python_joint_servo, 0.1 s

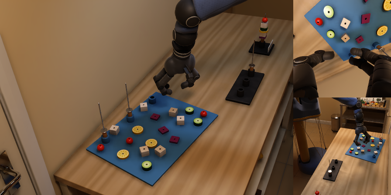R joints 20 121 -51 105 -50 6 81, 398 -944 120, 11 -25 -96, 97 23 5, 40, tips 0 -32 159, 15 31 160, -15 30 160. Torso joints 672. Base. Camera 545 177 897, -3 -81 -58, -99 9 -8
arm.servo_j([0.347, 2.118, -0.893, 1.831, -0.871, 0.108, 1.410])
arm.gripper.move(0.040)
arm.move_thumb(0.000, -0.032, 0.159)
arm.move_index(0.015, 0.031, 0.160)
arm.move_middle(-0.015, 0.030, 0.160)
torso.move(0.672)
base.move(0.000, 0.000, 0.000)

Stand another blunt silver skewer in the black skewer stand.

arm.servo_j([0.261, 2.066, -0.738, 1.809, -0.944, 0.092, 1.455])
arm.gripper.move(0.041)
arm.move_thumb(0.000, -0.033, 0.159)
arm.move_middle(-0.015, 0.031, 0.160)
